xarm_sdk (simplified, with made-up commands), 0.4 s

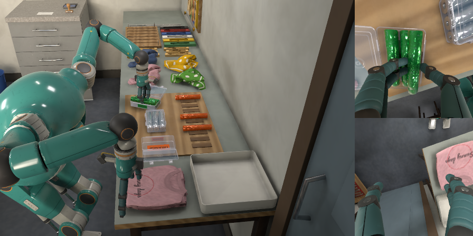R 475 -380 221, 0 0 -100, 0 100 0, 126, tips 0 -75 146, 12 74 147, -12 74 147. L 328 430 59, 2 -2 -100, -19 -98 1, 22, tips 0 20 145, 12 -20 146, -12 -19 146. Base. Camera 695 -1035 933, -10 83 -55, 99 14 2
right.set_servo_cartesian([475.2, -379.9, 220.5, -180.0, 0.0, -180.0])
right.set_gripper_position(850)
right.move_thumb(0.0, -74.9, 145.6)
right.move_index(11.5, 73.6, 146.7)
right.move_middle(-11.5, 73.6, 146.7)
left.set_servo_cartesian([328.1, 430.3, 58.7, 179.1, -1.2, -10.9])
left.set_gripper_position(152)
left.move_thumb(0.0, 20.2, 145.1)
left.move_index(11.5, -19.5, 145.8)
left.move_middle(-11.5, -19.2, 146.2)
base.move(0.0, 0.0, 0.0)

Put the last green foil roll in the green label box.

right.set_servo_cartesian([475.1, -380.0, 220.7, -180.0, 0.1, -180.0])
left.set_servo_cartesian([329.2, 437.6, 59.5, 179.0, -1.4, -10.9])
left.set_gripper_position(52)
left.move_thumb(0.0, 12.5, 142.6)
left.move_index(11.5, -14.5, 144.2)
left.move_middle(-11.5, -14.3, 144.6)
